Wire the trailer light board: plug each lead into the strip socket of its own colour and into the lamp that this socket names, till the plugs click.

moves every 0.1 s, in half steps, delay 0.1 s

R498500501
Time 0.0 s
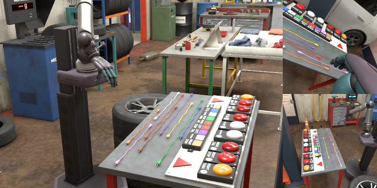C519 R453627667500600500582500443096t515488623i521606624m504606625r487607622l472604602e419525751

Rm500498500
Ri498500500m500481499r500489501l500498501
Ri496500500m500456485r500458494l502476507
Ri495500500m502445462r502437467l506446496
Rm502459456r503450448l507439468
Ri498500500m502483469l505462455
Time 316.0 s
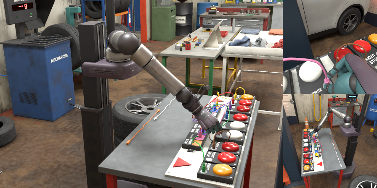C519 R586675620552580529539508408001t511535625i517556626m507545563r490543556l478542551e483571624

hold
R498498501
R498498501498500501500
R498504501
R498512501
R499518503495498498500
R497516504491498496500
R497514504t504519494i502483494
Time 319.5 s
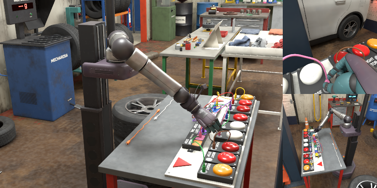C519 R586672620557579524539500408000t515536625i516556626m506544574r490540566l479539559e477576623

R497500504i501492497l501500497
R497502504497500499500t501509498m500500497r500500497
R496506506m500500497r500500497l501501497
R496510506496500497500m500500497
R496514506495500498500t500510497i501491497m500500497r500500497l500500498
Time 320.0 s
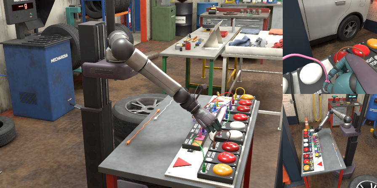C519 R586672620557579524539499408000t516537624i516555625m506544570r490540561l479539555e477577623

R496516506495500498500t500511496i502489496m500500497l500500498
R498520505495500498500t499507498i501493498m500500497r500501497
R498524505496500500500r500501499l500501499
R498528505496500500500m501500500l500501501
R498528505496500500500m500500501r499501501
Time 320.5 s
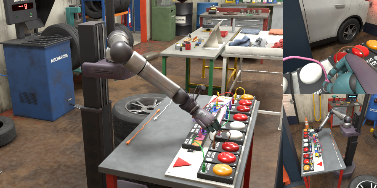C519 R586673620559578521539495408000t518537624i516555625m506544566r490541558l479540553e476581622

R498528505
hold
hold
Rm500500501r500500501l500500501
hold
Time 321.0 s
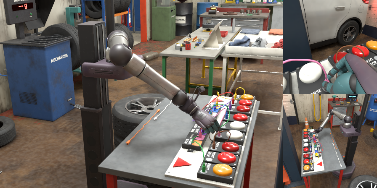C519 R585674620560578519539493408000t518537624i516555625m506544568r490542560l478541555e475583622

hold
R499508503505500504500t497506498i500494498m500499501
R499496503507500505500t497500499i500501499m500499503r500500502l501499502
R499494503510500506500t497493500i499508500m500500505l501498503
R498494501510500506500t497491500i499510500m500500505r500500502l500499504
Rt498491500i499510500m500500502r500500502l500499502
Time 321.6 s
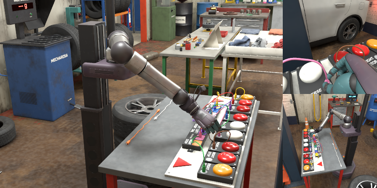C519 R585674621557579522539498408006t516532624i516562625m506544573r490541562l479539558e477579622

R497492499505500502500t499496500i499505500m500500502r500500502l500500502
R485484497i500501500m500500501r500500502
R469472489
R450454481i500499500r500499501
R436438476r500499501
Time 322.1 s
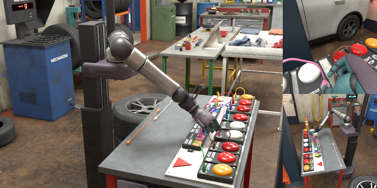C519 R582670619557579524539500408013t515527624i515566625m506544574r490541565l478539560e473574623

R421430473
R410432469e405436512
R399440469
R391448468
R387456468
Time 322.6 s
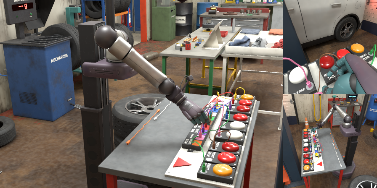C519 R564658612557579524539500408013t515527624i515566625m506544574r490540566l478539560e455561625

R387460468
R391464471
R394466473
R408470478
R425476480
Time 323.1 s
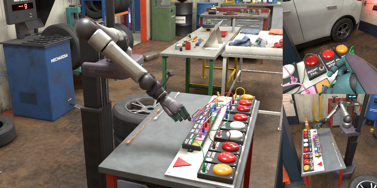C519 R543650606557579524539500408013t515527624i515566625m506544574r490540566l478539560e435554633

R452484489
hold
hold
hold
hold
R501498515497506504500
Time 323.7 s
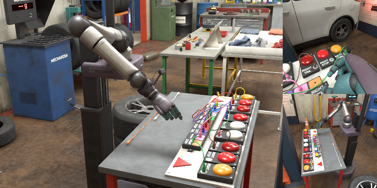C519 R537649604557579524539500408013t515527624i515566625m506544574r490540566l478539560e430553636

R500498531497514511500
R502498553496524518500
R505500567496532522500
R506502582496538527500e623416507
R506504591497540529500e637426509
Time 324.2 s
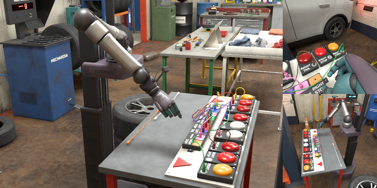C519 R537649612552584516527502404013t515527624i515566625m506544574r490540566l478539560e443541636

R506506605498542530500e647440510
R510508616498542532500e654456511
R511510627501542533500e657476512
R511512636503540532500e659494513
R512512642507540530500e656510515
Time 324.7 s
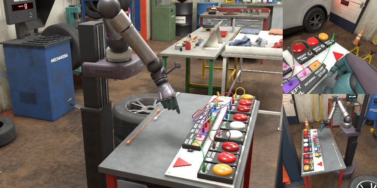C519 R539650632537593502498503400012t515527624i515566625m506544574r490540566l478539560e472533638

R514514646508540529500e654526516
R514514650510538529500e650540520
R516516649509536527500e645550525
R516516649511536526500e639556530
R516518649512534523500e631560536
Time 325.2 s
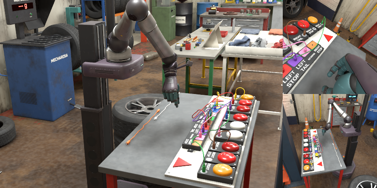C519 R541653661518598499471505405012t515527624i515566625m506544574r490540566l478539560e502540642

R516518647514534522500e620564542
R516518647515534521500e610566545
R516518645515534521500e601568549
R515518643516532519500e592566552
R515518643516532519500e584566554
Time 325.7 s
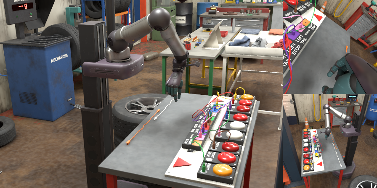C519 R544657690504600506448507415012t515527624i515566625m506544574r490540566l478539560e524552651

R515518640517532516500e576566556
R515520640517532516500e570570554
R515520640519532515500
R515520639521534514500
R515522639521534514500
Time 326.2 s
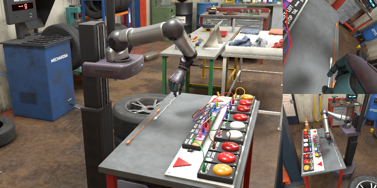C519 R547661719495598517430509430012t515527624i515566625m506544574r490540566l478539560e538566663

R514522637522534513500
R512522638524534512500
R512522638525536510500
R512524638525536510500
R513526635527538509500
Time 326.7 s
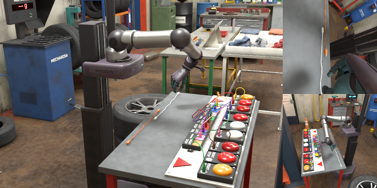C519 R550666747493594533414511450012t515527624i515566625m506544574r490540566l478539560e546578674

R512526633529538508500e516576539
R512526629530540505500
R509528623529542503500
R509528614530542502500
R507528606531542500500
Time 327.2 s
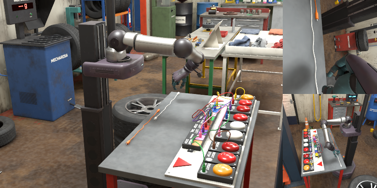C519 R553671774499586551403513478012t515527624i515566625m506544574r490540566l478539560e549593681

R505526594532542497500
R504526583531542495500
R501526567531542495500
R500524554530540493500
R499524538526534494500
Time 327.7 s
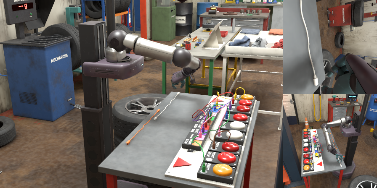C519 R555676793517574565402515509012t515527624i515566625m506544574r490540566l478539560e546605680

R499522525519526493500
hold
hold
R496500502
hold
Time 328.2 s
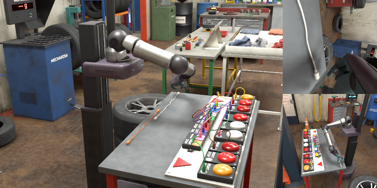C519 R556680798529566569404516524012t515527624i515566625m506544574r490540566l478539560e543610678

hold
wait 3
R495498496
hold
hold
hold
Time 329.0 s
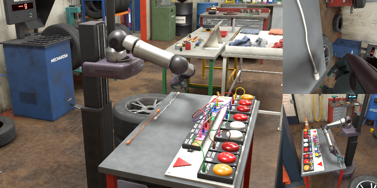C519 R556680797529566569404517524012t515527624i515566625m506544574r490540566l478539560e543610678

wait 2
Re505492504
Re512476510
R497498499501500502500e514468511
R499502498504502507500e507484505
R498504496506506512500
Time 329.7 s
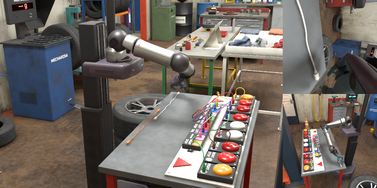C519 R556680797528566570404515524012t515527624i515566625m506544574r490540566l478539560e545606679

R498510496511510521500
R497514495513514529500
R499522494515514533500
R497526495515514535500e467570492
R498530496514512527500e477550498
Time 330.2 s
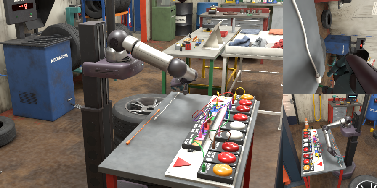C519 R555683797522565573406495533012t515527624i515566625m506544574r490540566l478539560e540616676

R496532497509508518500e487530505
R497526499505504509500e497512508
R497520499e502502508
Re504500507
Rt501500500
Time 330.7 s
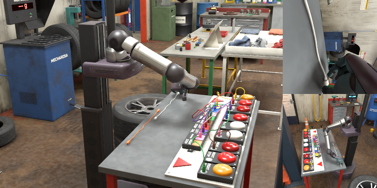C519 R555688797519564575408486536012t513528624i515566625m506544574r490540566l478539560e539620677

hold
R497502499
Rt503499501
Rt504499501
R497504499t503504500i500496500
R497510499t503505500e504498507
R497514499t502505500i500496500e505498509
Rt503504500i500496500e504498507
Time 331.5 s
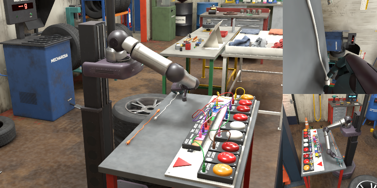C519 R555689796519563575408486536007t510532624i515562625m506544574r490540566l478539560e539619678

Rt505504500i500496500
Rt506505500i501495500
R498508501i501494500
Rt505505501i501493500
R498504501t505503499i501494498
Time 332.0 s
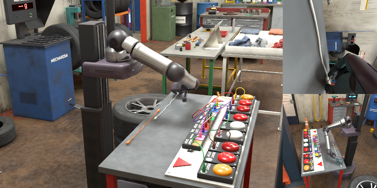C519 R555689796519563575408485536002t510535624i515560627m506544574r490540566l478539560e539619678

R498496501t506512496i503485494m500500498r500500498l501500498
R498484501t507521491i505476489m500500497r500500497e496502493
R498470501t506525490i505474488m500500497l501501497e494502488
R497458499t505523491i504478490m500500497r500500497e492502484
R496458497t504515495i503486495m500500497r500500497l501501497
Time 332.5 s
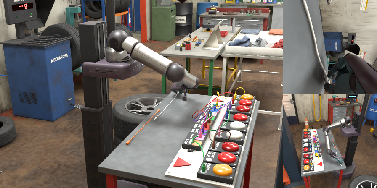C519 R555686797519564575408486536000t511536624i516557625m506544571r490540562l479540557e539619677

R497466499t504511497i501490497m500500497
Ri500489496m500500497r500500497l500500498
Rm500500497l500500498
Rm500500497r500501497l500500498
hold
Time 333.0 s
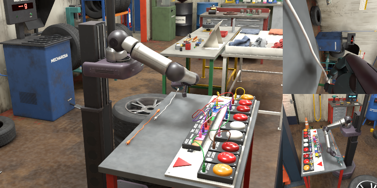C519 R555682797519564575408486536000t512535624i516557626m506544566r490541558l479540553e539618675

Rt502512496i502489496m500500497r500501498l500501498
R498496496
R500490491495496496500
R503482480491490491500m500501499r500501499l500501499
R506474468484482486500
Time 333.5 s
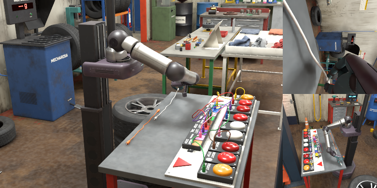C519 R556680796519565574407488534000t512535624i516557626m506544563r490542556l478541551e540616675

R509472455477474482500
R510472441474470480500
R514472430472468476500
R515472418472466476500
R516472409471466474500
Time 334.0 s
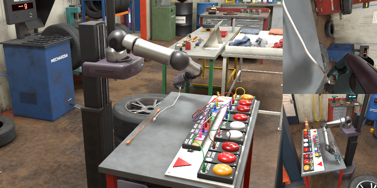C519 R558675784515574566401506516001t512535624i516557626m506545563r490542556l478542551e545599674

R518474399470466477500
R521474392470468477500t502515495i502487495r499501500
R522476385470468477500t502517494i502484494
R524476380471466474500t503520493i503482493
R523478378471466474500t504517494i503484494
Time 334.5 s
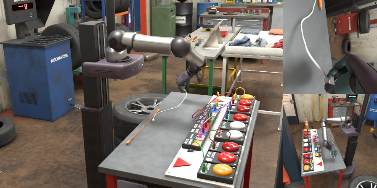C519 R563671762515583553403523490000t511536624i516557625m506545563r490543556l478542551e544582670

R525476377471466474500t505519493i503482493
R524478375470468477500t506521492i502480491
R526478375470468477500t506523491i502477490
R524478375470468477500t506522491i502478490
R526480379469466475500t507523491
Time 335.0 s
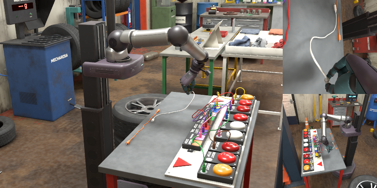C519 R568667737519590540414534463000t509537623i517557625m506545563r490543556l478542551e540568664

R524480384469466475500t508524490i504477489
R524480389469466475500
R523480396472468476500t508522491i503479490
R523480401472468476500t508521492i504480491
R523482409472468476500t507518493i503483493
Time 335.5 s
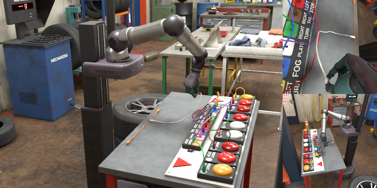C519 R574664714526593527431538438000t510537623i516557625m507545563r490543556l478542551e534555662

R521484418469466475500t507511497i502490497
R519486427469468475500t506511497
R518488435471468474500
R517490442471468474500t502511496
R517494446471466474500
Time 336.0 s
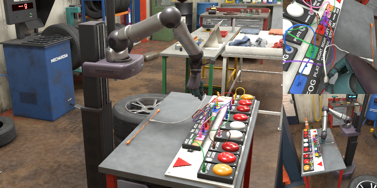C519 R579661699537591516454533417001t513536624i516558626m507545563r490543556l478542551e531547663

R517498453471466474500
R516502461472466476500
R512508467470468477500
R510514472470468477500
R509522478471468474500
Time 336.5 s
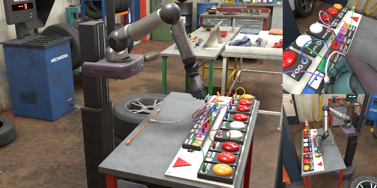C519 R583662690549587508480520404001t513536624i516558626m507545563r490543556l478542551e533545667

R509528482471468474500
R506536486472468476500t501512496i502487495
R506542490475470477500t501511497i502488496
R504540495482476482500t501512496i502487495
R504534498
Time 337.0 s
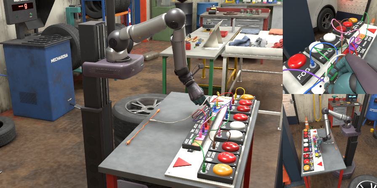C519 R585669687561579505503504400000t512536624i517558626m507545563r490543556l478542551e539553671

R500522500t502511497i501489496
hold
hold
Rt503512496
hold
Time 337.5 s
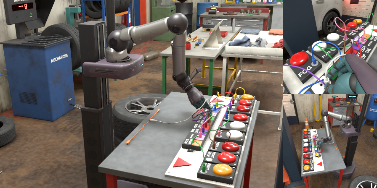C519 R586672688563578505506502400000t511536624i517557626m507545563r490543556l478542551e541557672

hold
R506500499
R513502500504500503500
R522504500506500504500
R526504498507500505500
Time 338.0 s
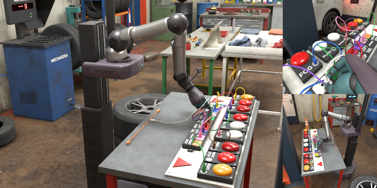C519 R588672688562578506506503400000t511536624i517557626m507545563r490543556l478542551e541557671

R521506498506500504500
R517508498
R509510500503500501500t505511497i501488496
R503508501
hold
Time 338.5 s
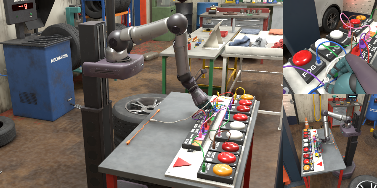C519 R591674688561579508505506400001t513535624i516557626m507545563r490543556l478542551e541557671

R497502499
R496500493
R495500489
hold
hold
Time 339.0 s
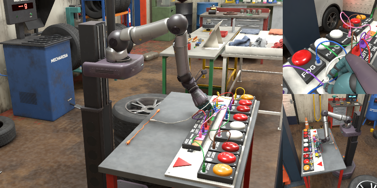C519 R591675687561579508505507400001t514535624i516557626m507545563r490543556l478542551e540558670

R499498503e499504494
R500498509
hold
hold
hold
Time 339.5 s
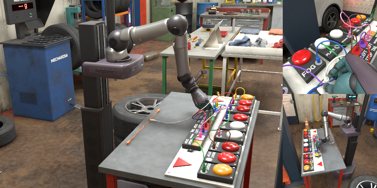C519 R591675688560579508505507400001t514535624i516557626m507545563r490543556l478542551e541558670

hold
hold
R496498502487500497500
R497498504479500495500
R496498505479500495500
hold
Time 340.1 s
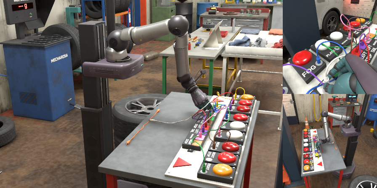C519 R591675688562579502506499400001t514535624i516557626m507545563r490543556l478542551e543560674

hold
R497498499497500499500
hold
hold
hold
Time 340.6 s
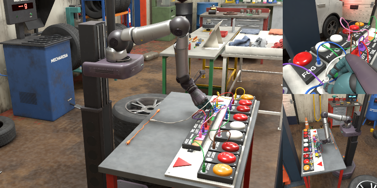C519 R591675688562578500506496400001t514535624i516557626m507545563r490543556l478542551e544561675

R499500498499500503500
R499506498
R499514498498500501500
R497518499495500498500
R496516500490500498500
R494514501491500500500t502515495i503485494
